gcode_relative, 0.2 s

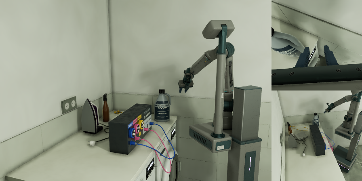R 450 114 270, 65 -11 -75, -16 -99 0, 36. Base. Camera -1321 1105 698, 93 -30 -20, -31 -95 -2

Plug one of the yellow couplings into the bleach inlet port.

M100 (base) 26.7 1.4 6.5
